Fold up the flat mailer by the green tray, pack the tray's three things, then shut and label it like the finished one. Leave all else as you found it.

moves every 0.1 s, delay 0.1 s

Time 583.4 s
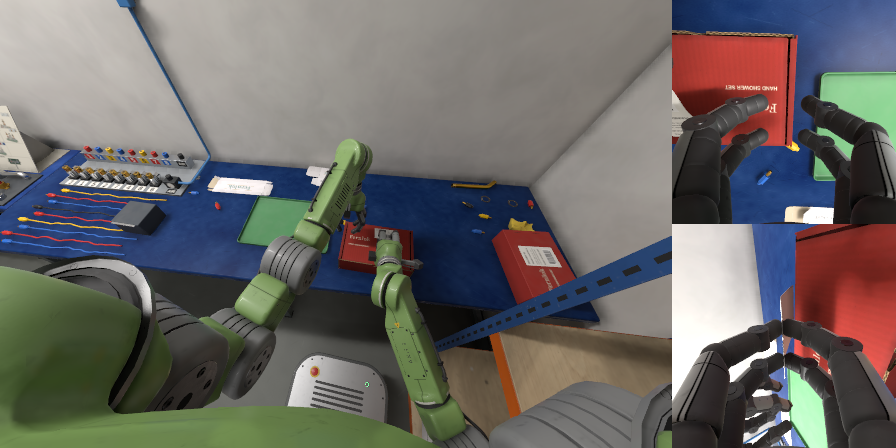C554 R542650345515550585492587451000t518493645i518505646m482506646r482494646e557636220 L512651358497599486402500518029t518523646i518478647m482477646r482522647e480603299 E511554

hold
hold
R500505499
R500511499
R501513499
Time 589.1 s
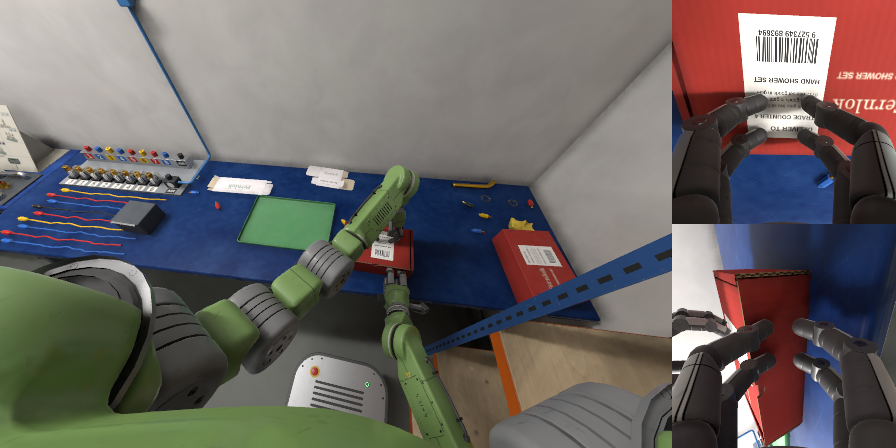C554 R550678324515550585491586451016t518484646i518516647m482517646r482484647e563633198 L545667359500600500402500518029t518523647i518477647m482475647r482522647e496611300 E511554

L495505481m500497501
Rt500499501 L495505479500500501500m500498501
L495505480m500499500
L495505480500500500500r500502500
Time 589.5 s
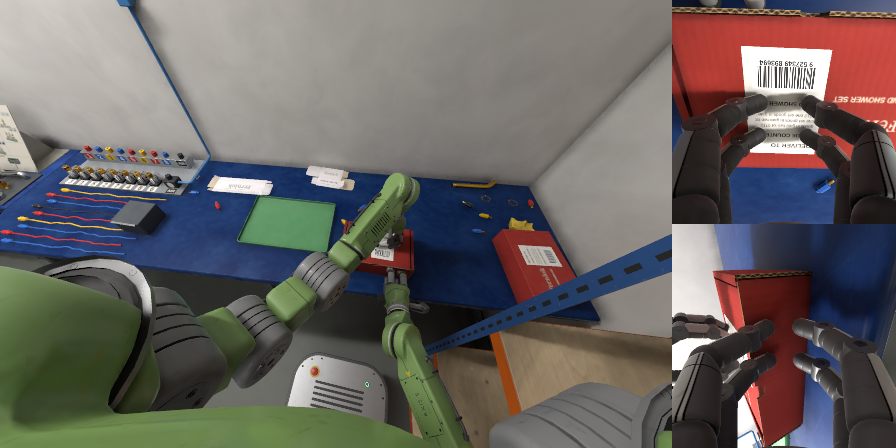C554 R550678325515550585491586451015t518485646i518516647m482517646r482484647e563633199 L544667352500600501402500518029t518523647i518477647m482474647r482524647e493616294 E511554

R499500500 L495505481m500500501
Rt500498501 L494505480m500501500r500501500
R499493496498500500500 L493493485499500501500
R499480488494500501500 L490473493
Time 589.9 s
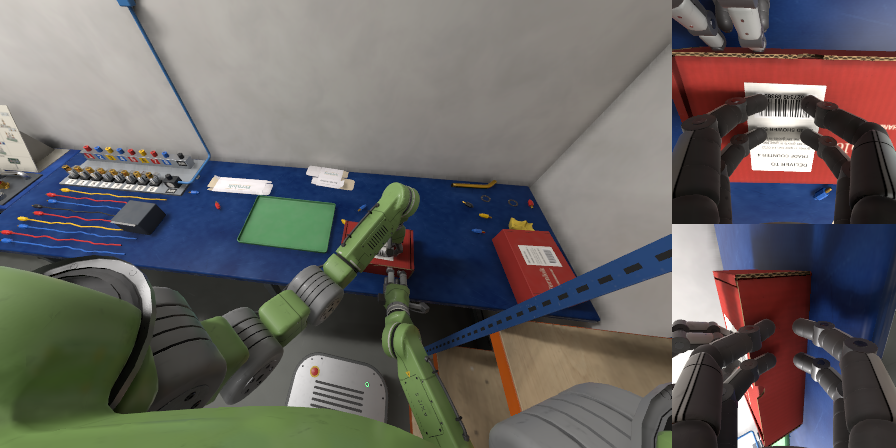C554 R550678324515551585491586450015t518484647i518516647m482517646r482484647e563633199 L542667345501600502402500518029t518523647i518477647m482475647r482525647e490619289 E511554

R500467488490500502500 L480461500m500501500r500499500
R503458499487500502500 L464467503501500500500r500498499
R504454510487500502500t500501499 L453475506502500500500m500502499
R505454517488500502500 L449480507503500500500
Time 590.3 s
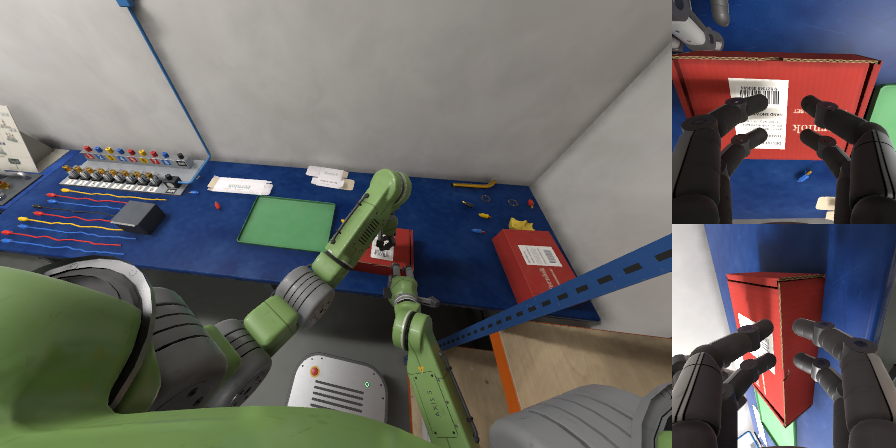C554 R551660323513565575488576436016t518484647i518516647m482517646r482484647e559630202 L529653346501600504402500518029t518523647i518477647m482476647r482524646e483615287 E511554

R507456521488500502500 L448482507503500500500
R508457521489500501500 L448482507503500500500
R507466516492500501500 L460486505
R503484506 L481493502501500501500
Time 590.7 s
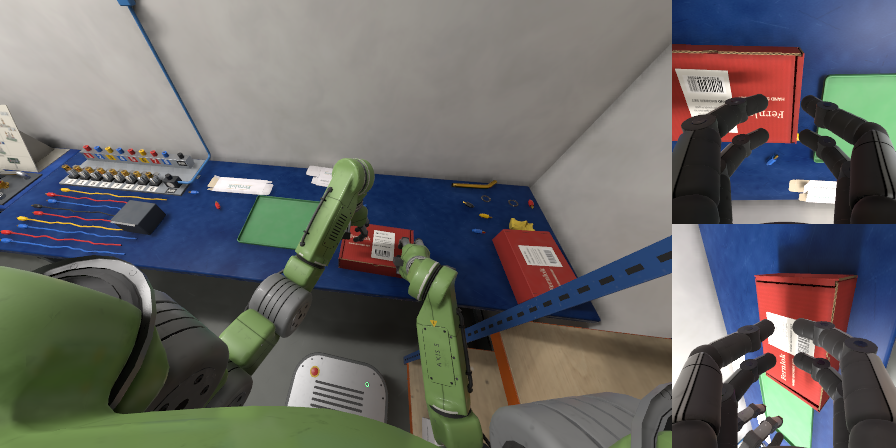C554 R555644330511575565487566426016t518484646i518516647m482517646r482484647e554630217 L511646349502600508402501518029t518523647i518477647m482478646r482523646e475614283 E511554

hold
L500499498
R500500499
hold
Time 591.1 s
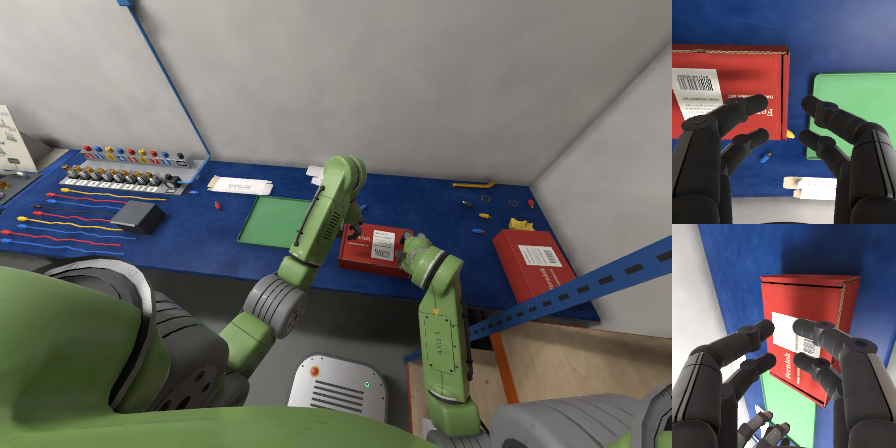C554 R555642331511576563487564425016t518484646i518516647m482517646r482484647e553629223 L508645349501600508402500518029t518523647i518477647m482478646r482523646e472613282 E511554

hold
hold
hold
hold
hold
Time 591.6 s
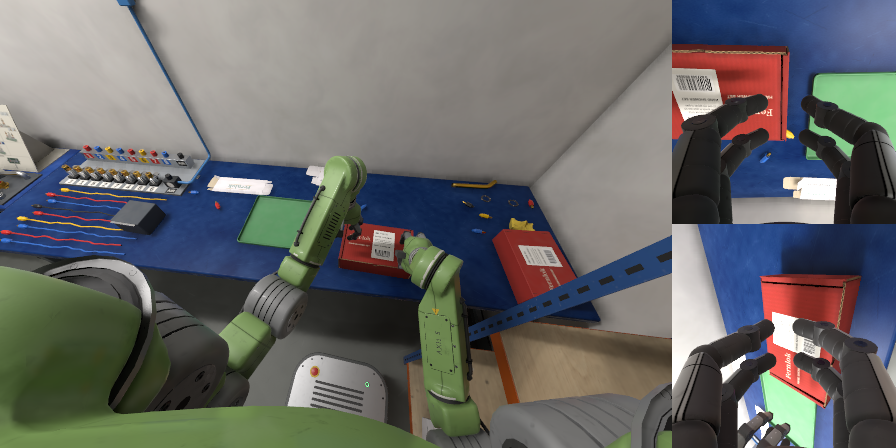C554 R555642331511576563487564425016t518484646i518516647m482517646r482484647e554629223 L508645349501600508402500518029t518523647i518477647m482478646r482523646e473613282 E511554

hold
hold
hold
hold
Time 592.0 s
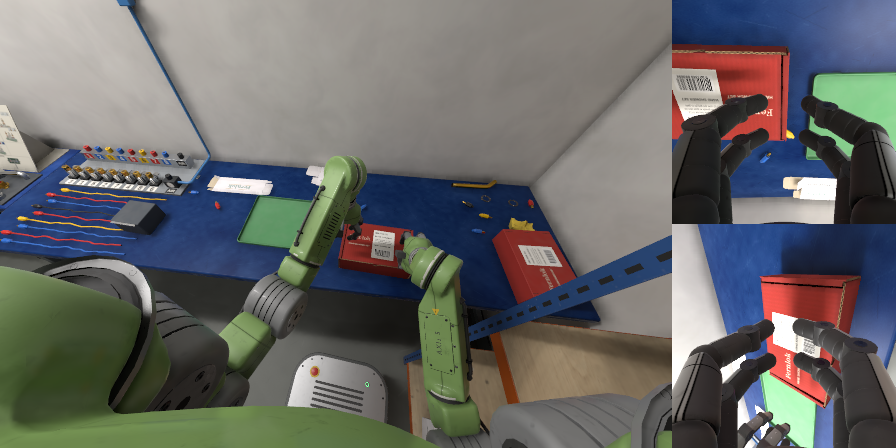C554 R555642331511576563487564425016t518484646i518516647m482517646r482484647e553629223 L508645349501600508402500518029t518523647i518477647m482478646r482523646e473613282 E511554

hold
hold
hold
hold
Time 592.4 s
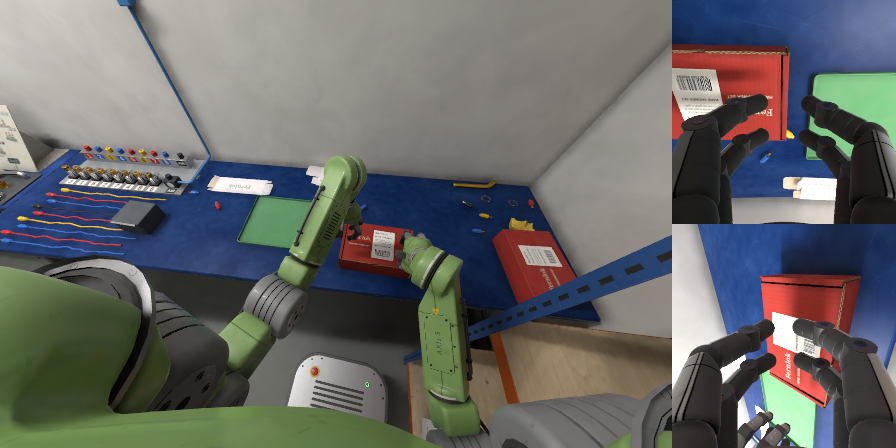C554 R555642331511576563487564425016t518484646i518516647m482517646r482484647e554629223 L508645349501600508402500518029t518523647i518477647m482478646r482523646e473613282 E511554

done
